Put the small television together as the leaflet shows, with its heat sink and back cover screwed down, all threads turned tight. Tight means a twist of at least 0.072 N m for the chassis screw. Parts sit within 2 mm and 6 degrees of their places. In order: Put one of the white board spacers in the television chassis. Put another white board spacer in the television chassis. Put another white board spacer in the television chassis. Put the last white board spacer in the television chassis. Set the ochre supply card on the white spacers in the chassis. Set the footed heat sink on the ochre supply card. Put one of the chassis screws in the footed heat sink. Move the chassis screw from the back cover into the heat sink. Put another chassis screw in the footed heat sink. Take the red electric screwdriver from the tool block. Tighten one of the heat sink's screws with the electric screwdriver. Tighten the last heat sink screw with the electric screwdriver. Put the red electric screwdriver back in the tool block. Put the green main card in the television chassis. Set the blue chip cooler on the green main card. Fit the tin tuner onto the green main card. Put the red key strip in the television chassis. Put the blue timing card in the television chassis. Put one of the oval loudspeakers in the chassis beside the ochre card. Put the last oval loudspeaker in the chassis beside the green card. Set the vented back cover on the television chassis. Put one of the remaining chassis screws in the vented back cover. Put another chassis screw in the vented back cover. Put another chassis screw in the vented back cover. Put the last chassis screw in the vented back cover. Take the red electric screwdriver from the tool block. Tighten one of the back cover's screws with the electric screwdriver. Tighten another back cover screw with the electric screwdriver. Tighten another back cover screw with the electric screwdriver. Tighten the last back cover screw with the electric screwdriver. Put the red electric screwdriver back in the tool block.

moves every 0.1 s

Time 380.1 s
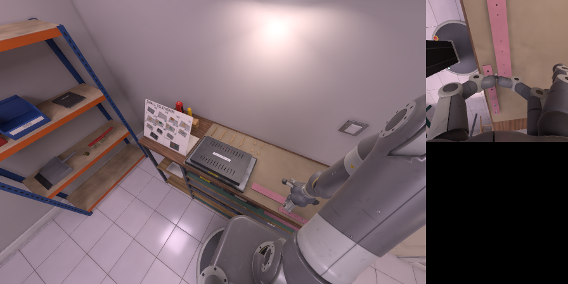C552 R596695309494599508566498575002t500485658i530616664m500510660r470616664e576535281 E528552

R459479542e470490496
R459484544500502500500e475494501
R458489545500502500500
R457493546500502501500
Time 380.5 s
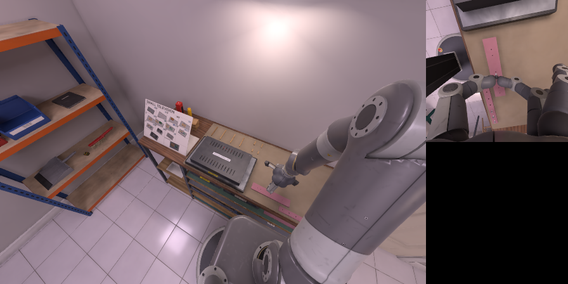C552 R578689328494600508568498574002t500485658i530616664m500510660r470616664e562532282 E528552

R456497546501502501500
R457499546501502500500
R457499545500502500500
R456500545500502501500
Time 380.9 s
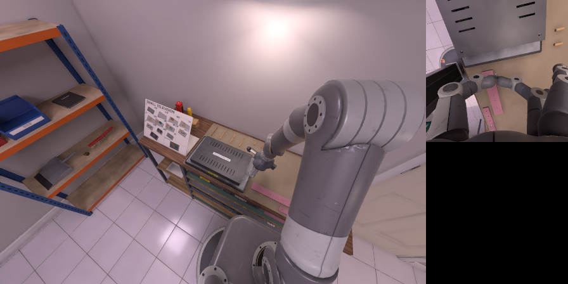C552 R559688349494600508570499571002t500485658i530616664m500510660r470616664e550536291 E528552

R457500545501502501500
R457500545501502500500
R456500546501502500500
R456500546
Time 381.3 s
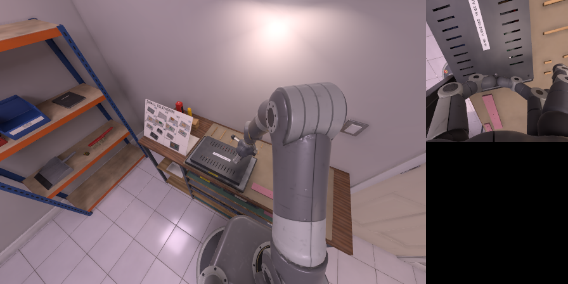C552 R540688369495600508572498569002t500485658i530616664m500510660r470616664e538542300 E528552

R457500546501502500500
R458501545
R457502545501501501500
R457504546501502501500
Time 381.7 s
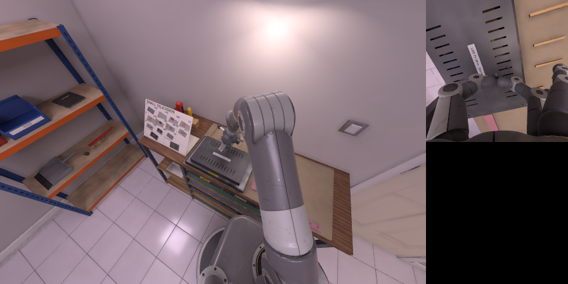C552 R520689390494600508574499567002t500485658i530616664m500510660r470616664e526553309 E528552

R458506545
R458507544501501500500
R461508541501501500500
R465508537
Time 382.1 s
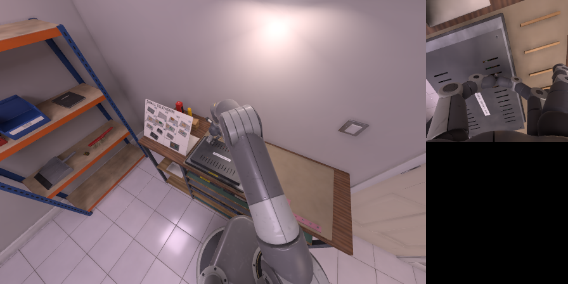C552 R504692407495600508575499566002t500485658i530616664m500510660r470616664e517570319 E528552

R471508532502501501500
R476507527
R481506521
R486504516
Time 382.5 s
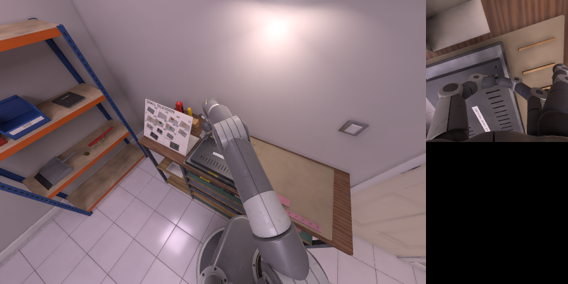C552 R492696420495599509576498565002t500485658i530616664m500510660r470616664e512585324 E528552

R493502508
hold
hold
hold
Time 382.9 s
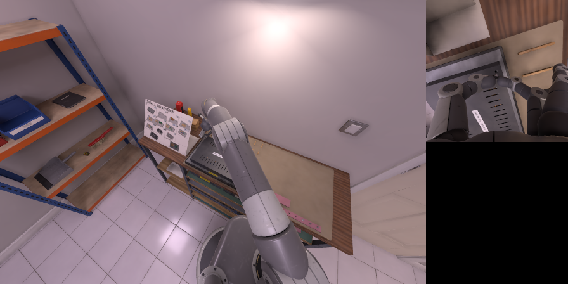C552 R491696421494599509576498565002t500485658i530616664m500510660r470616664e512588326 E528552

R500500500
hold
hold
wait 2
R500505500498501497500
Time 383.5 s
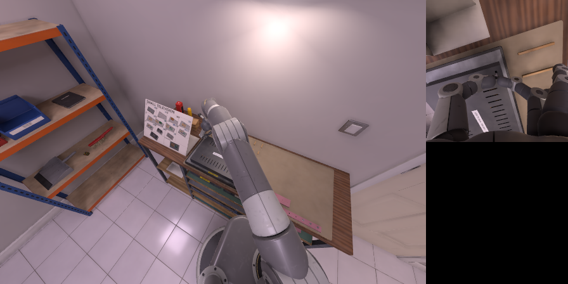C552 R491696421495599509576498565002t500485658i530616664m500510660r470616664e512588326 E528552

R500509500497501494500
R499509501498500495500
R500506501499500497500
R500504499500500498500
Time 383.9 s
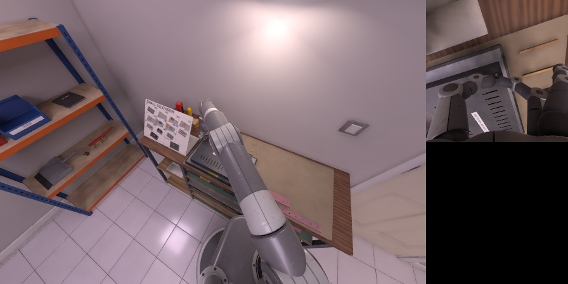C552 R491700421501600506576495565002t500485658i530616664m500510660r470616664e510595327 E528552

R500504500
R500503500
R501503500
hold
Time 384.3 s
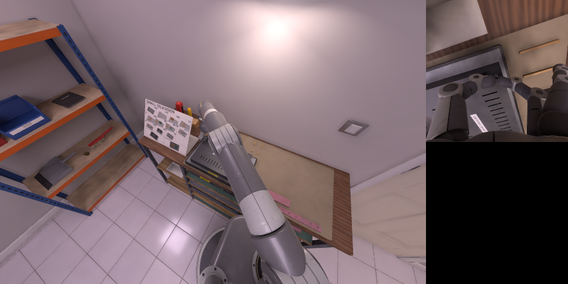C552 R491701421502600506576494565002t500486658i530616664m500510660r470616664e509596327 E528552

hold
hold
Rt500501500m500499499
Rt500499500m500499500
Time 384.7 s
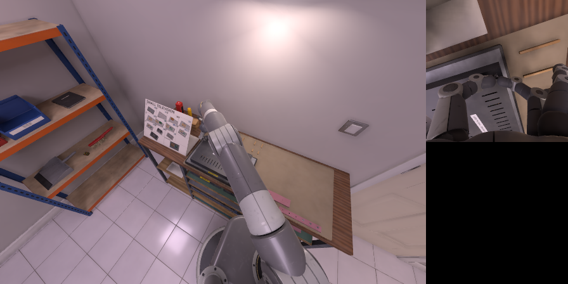C552 R491701421502600506576494565002t500486658i530616664m500510660r470616664e509596327 E528552

Rt500498500m500502500
Rt500497500m500503500
Rt500495500i500501499m500506500r500501499
Rt500497500i500505496m500505500r500505496
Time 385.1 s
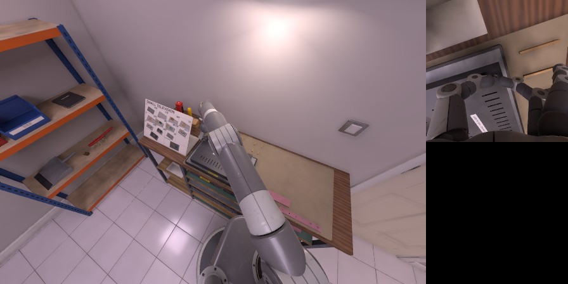C552 R491701421502600507576494565008t500482658i530616664m500514660r470616664e509596327 E528552

Ri500507495m500504500r500507495
Ri500507495r500507495
Rr500504496
Ri500502498r500502498
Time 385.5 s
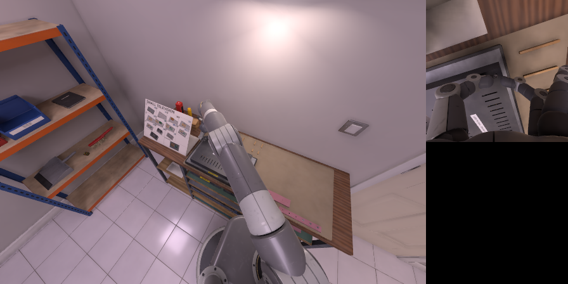C552 R491701421502600507576494565012t500481658i530623659m500517660r470622659e509596327 E528552

Rr500502498
R500499500i500503497r500503497
R500497500i500504496r500505496
R500496500
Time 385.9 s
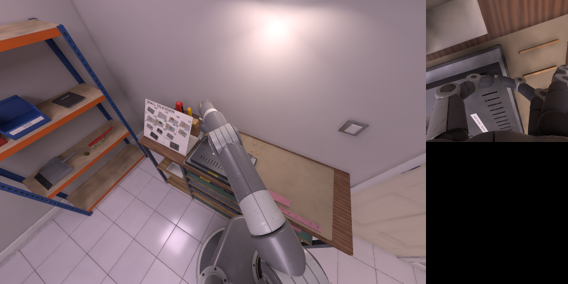C552 R491700421502600507576494565012t500481658i530622660m500517660r470623659e509596327 E528552

hold
R500499500r500501499
Ri500503497
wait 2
R504489495
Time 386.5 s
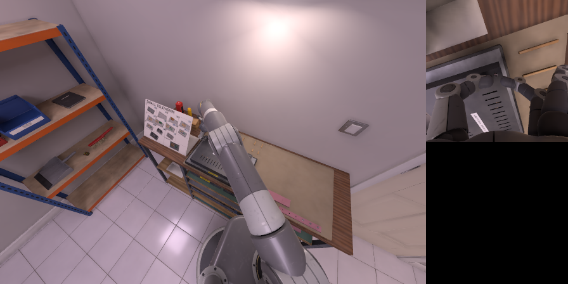C552 R491700421502600506576494565012t500481658i530621660m500517660r470625657e509595327 E528552

R510479490
R521478480i500503497
R531485471499500500500e505456484
R540490466
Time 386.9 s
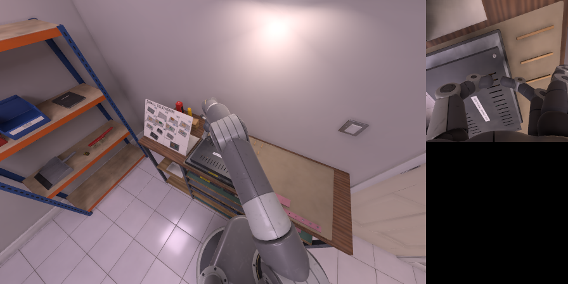C552 R499692413502600507576494565012t500481658i530620661m500517660r470625657e511579321 E528552

R547494464i500503497
R552497462
R553498462498500500500i500503497
R553499463i500503497
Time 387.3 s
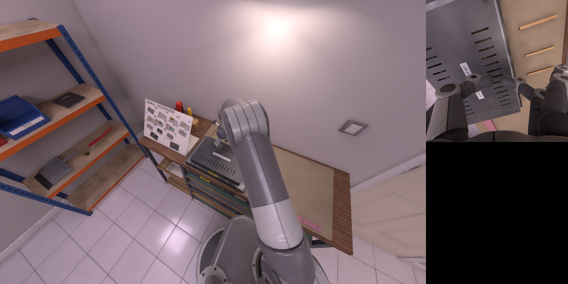C552 R521690397501600506576495565012t500481658i530619662m500517660r470625657e520561314 E528552

R553500464i500503497
R552500463i500503497
R551500462i500503497
R550500460498501499500
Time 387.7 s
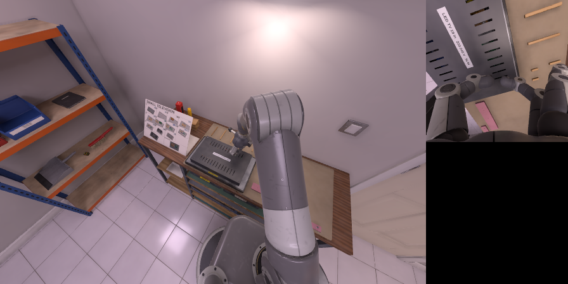C552 R544690380501600506576495565012t500481658i530616664m500517660r470625657e532550308 E528552

R549500459i500505496
R546500457i500506495
R544500454499500500500
R542500452i500505496
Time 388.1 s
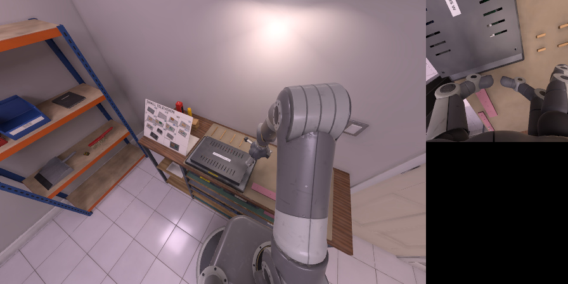C552 R564690360502600504576496565012t500481658i530619662m500517660r470625657e543543301 E528552

R540500450i500505496
R538500449i500505496
R537499449498500500500i500503497
R537500449
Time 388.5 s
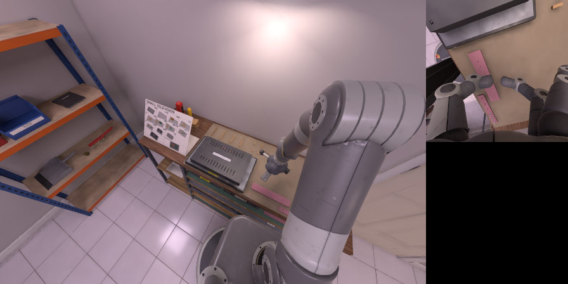C552 R582690338501600504576497565012t500481658i530623659m500517660r470625657e555536292 E528552

R537500449i500502498
R537501448499501500500
R537502448
R537506450
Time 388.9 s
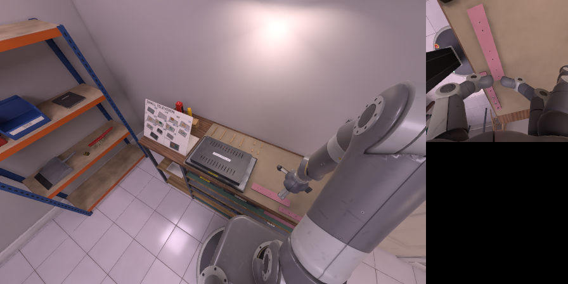C552 R598691314501600503576497564012t500481658i530625657m500517660r470625657e566533282 E528552

R536510452498500499500e525503491
R534517456e529508497
R532522461e538513497
R527526468e541516497
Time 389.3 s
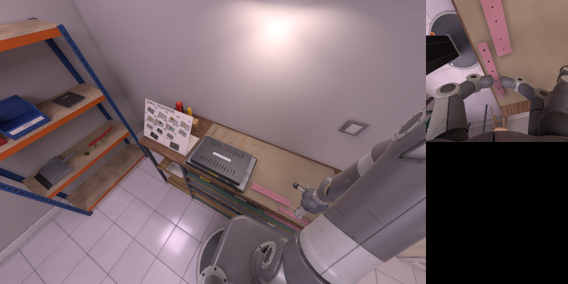C552 R613698295501600502576498565012t500481658i530625657m500517660r470625657e581536278 E528552

R522527475
R516525483
R511521488
R507513493
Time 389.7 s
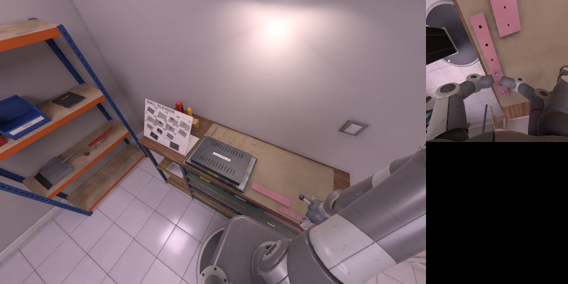C552 R620709286501600501576498565012t500481658i530625657m500517660r470625657e597544276 E528552

hold
hold
hold
R500500499
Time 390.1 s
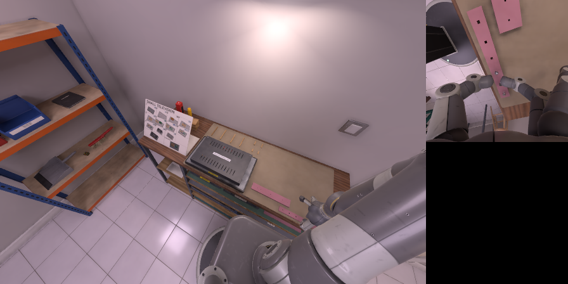C552 R621710285502600501576498565012t500481658i530625657m500517660r470625657e599544276 E528552

hold
hold
hold
hold
R501505500
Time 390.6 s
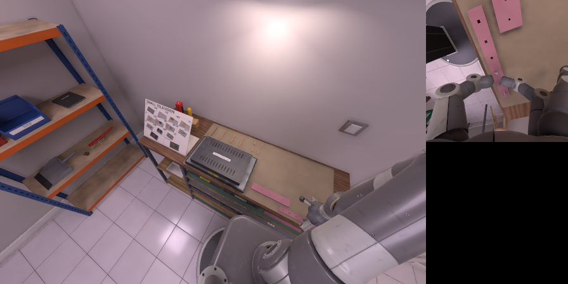C552 R621710285502600501576498564012t500481658i530625657m500517660r470625657e598544276 E528552

R502509500
R502511499
R501510500
R500508500
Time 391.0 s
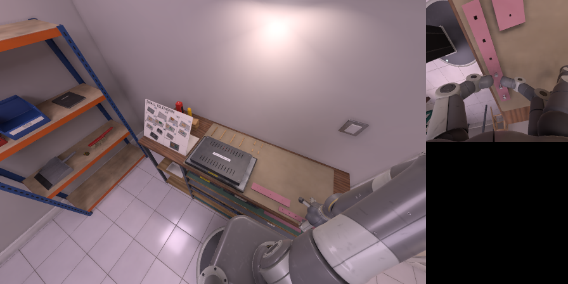C552 R622714285502600501576498564012t500481658i530625657m500517660r470625657e603548277 E528552

R500506500
hold
hold
hold
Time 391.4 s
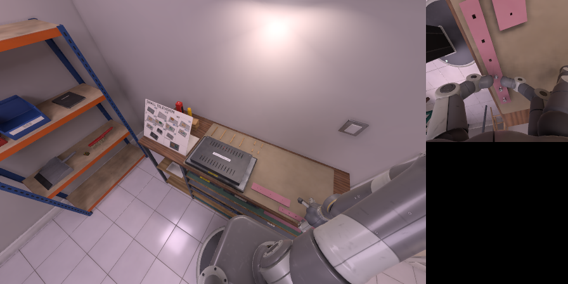C552 R622716285502600501576498564012t500481658i530625657m500517660r470625657e604549277 E528552

Rt500504500m500496500
Rt500505500m500495500
Rm500495500
Rt500504500m500495500
Rt500504500m500495500
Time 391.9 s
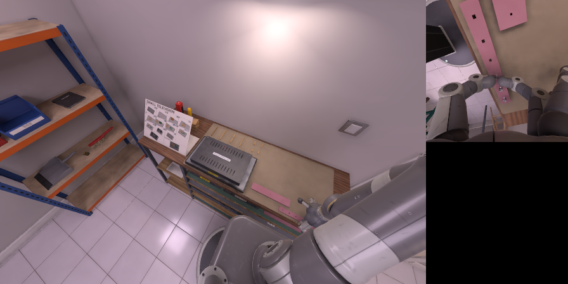C552 R622716285502600501576498564003t500486658i530625657m500512660r470625657e604549277 E528552

Rt500504500m500495500
Rt500500499m500498499
Ri500496503m500498498r500496503
Ri500494505r500495504
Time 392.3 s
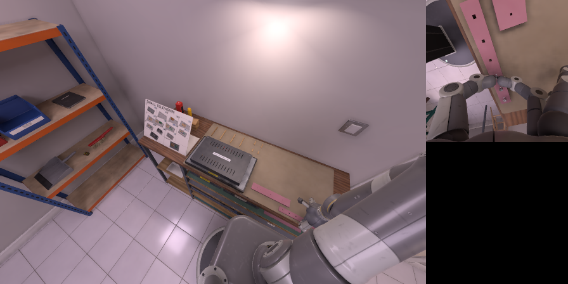C552 R622716285502600501576498564001t500486659i530625657m500511661r470625657e604549277 E528552

Ri500493505r500494505
Rt500502499i500495504m500498499r500495504
hold
R500499500
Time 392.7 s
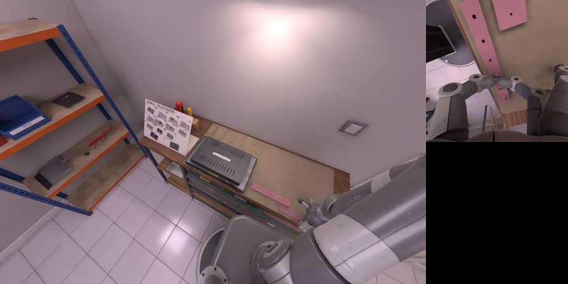C552 R622716285502600501576498564001t500486658i530617663m500510660r470617663e604549277 E528552

R500492500
R499484500i500499501r500499501
R493475503
R486468508
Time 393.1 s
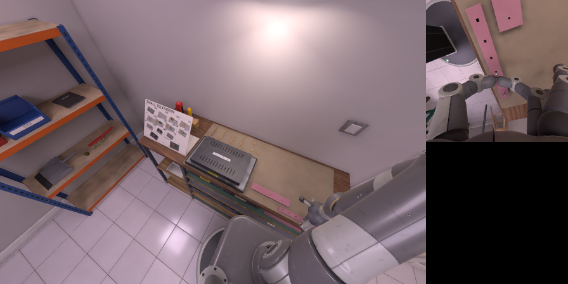C552 R620709286502600502576498565001t500486658i530616664m500510660r470616664e597544276 E528552

R479463514
R471461518e447472496
R464466525e453477492
R458475532e462484492
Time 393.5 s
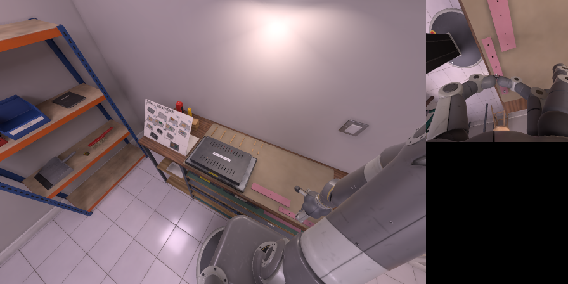C552 R611695292502600502576497564001t500486658i530616664m500510660r470616664e576532273 E528552

R455485536499500501500e468492500
R454492539
R453496540
R453499540
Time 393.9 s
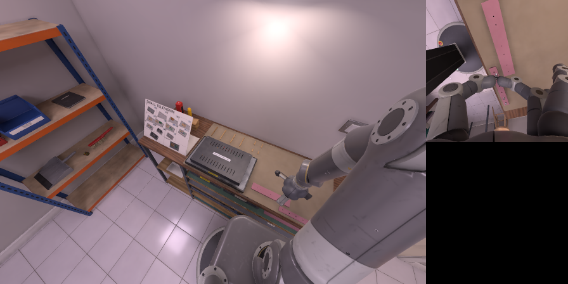C552 R589688311502600501577498564001t500486658i530616664m500510660r470616664e562529276 E528552

R453500540
R454500540
R453500539
R453500539
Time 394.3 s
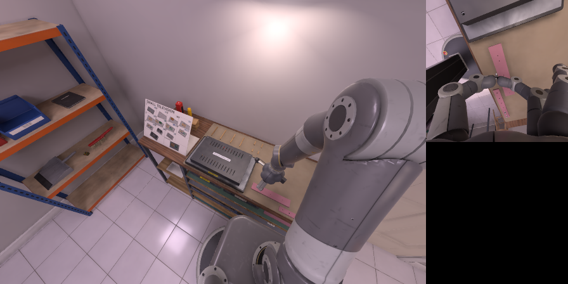C552 R570688326502600500577498564001t500486658i530616664m500510660r470616664e551532284 E528552

R451500538
R450500536
R449500533
R447500530
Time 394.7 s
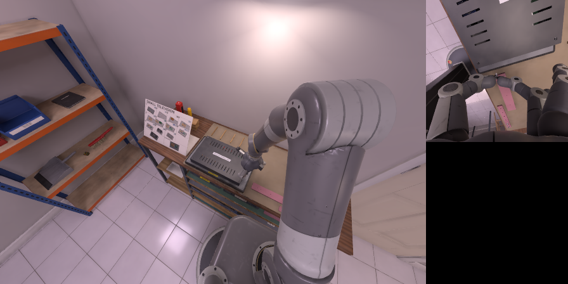C552 R546688345502600500577498564001t500486658i530616664m500510660r470616664e540536291 E528552

R446500527
R444500524
R443500521
R442500520
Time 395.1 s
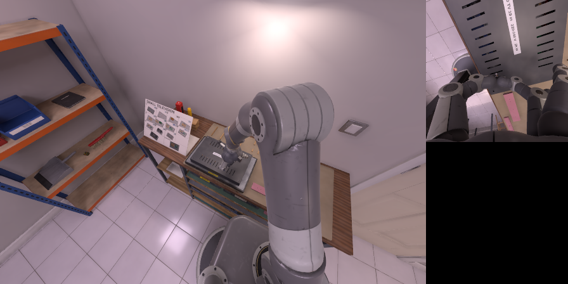C552 R521688356502600500577498564001t500486658i530616664m500510660r470616664e527541296 E528552

R442500519
R442500518
R442501519
R444503519501499501500
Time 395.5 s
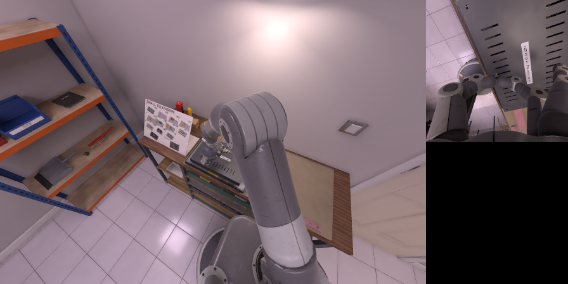C552 R495688365502600501577498564001t500486658i530616664m500510660r470616664e514548299 E528552

R448506519
R454508518
R461510516
R469511515
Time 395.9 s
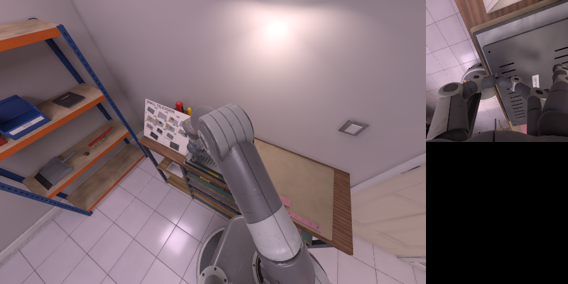C552 R474692373502600501576498565001t500486658i530616664m500510660r470616664e504559304 E528552

R477510512
R484509509
R491505506
R497501502
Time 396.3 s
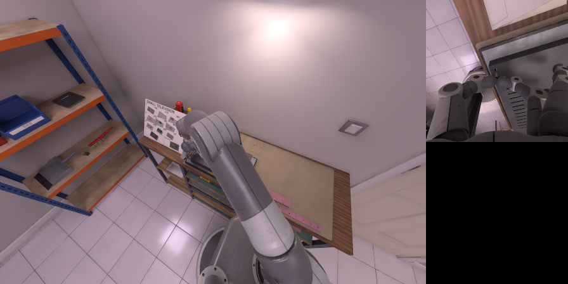C552 R466696377502600501576498565001t500486658i530616664m500510660r470616664e499566307 E528552

hold
hold
hold
hold
hold
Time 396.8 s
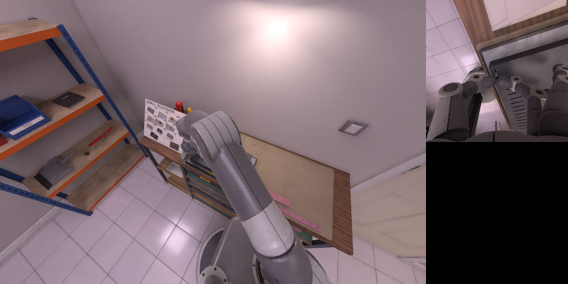C552 R466696377501600501576498565001t500486658i530616664m500510660r470616664e499565307 E528552

hold
hold
R500505500497500498500
R499509499495500496500
R499510500495500496500
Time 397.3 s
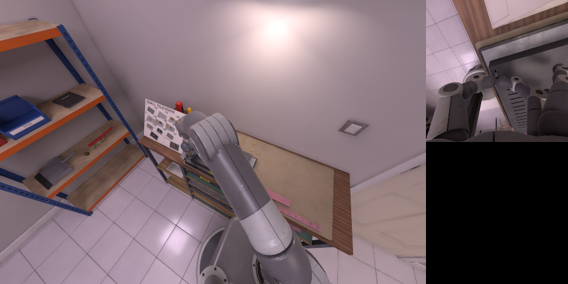C552 R466698377504600497576499565001t500486658i530616664m500510660r470616664e498569308 E528552

R499506500497500497500
R500504500
R501504500499500500500
R501503500
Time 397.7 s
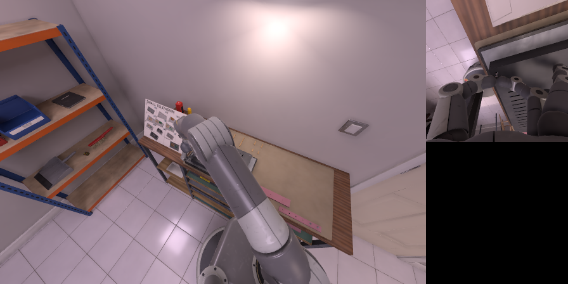C552 R466700377507600494576499565001t500486658i530616664m500510660r470616664e497573310 E528552

R500503500
hold
hold
hold
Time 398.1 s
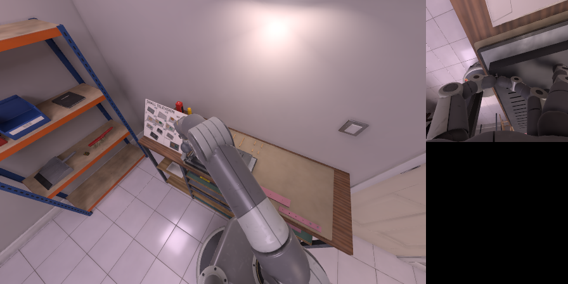C552 R466701377507600494576499565001t500486658i530616664m500510660r470616664e497573310 E528552

hold
Rt500501500m500499499
Rt500499500m500499500
Rt500498500m500502500
Rt500497500m500503500
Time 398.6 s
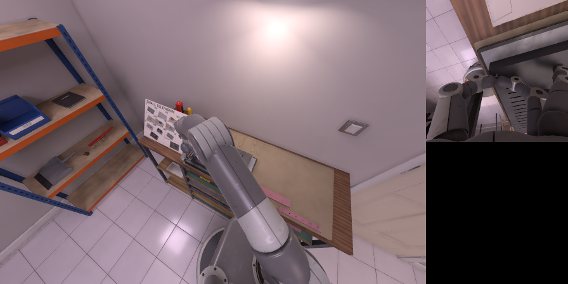C552 R466701377507600494576499565002t500485658i530616664m500510660r470616664e497573310 E528552

Rt500495500i500502498m500507500r500502498
Rt500497500i500505496r500505496
Ri500507495m500504500r500507495
Ri500506495r500506495
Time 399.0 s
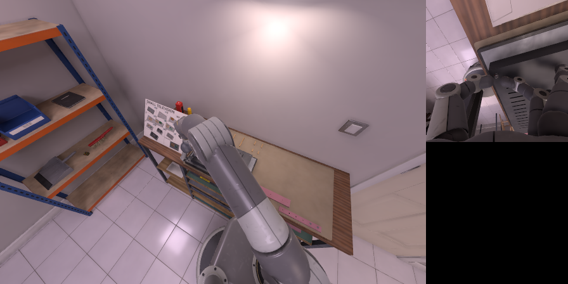C552 R466701377507600494576499565012t500482658i530620661m500516660r470621661e497573310 E528552

Ri500504497r500504497
Ri500502498r500502498
Rr500505496
R500498500
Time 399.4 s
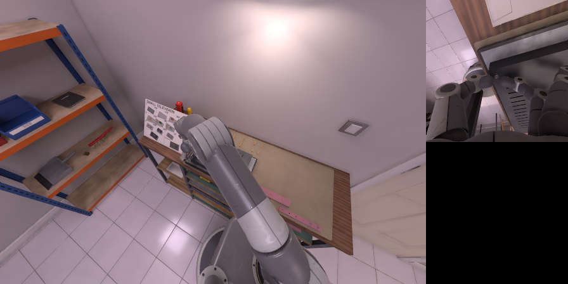C552 R466701377507600494576499565012t500481658i530623659m500517660r470622659e497573310 E528552

R500497500i500503497r500502498
R501497500i500503497
R501497500
hold
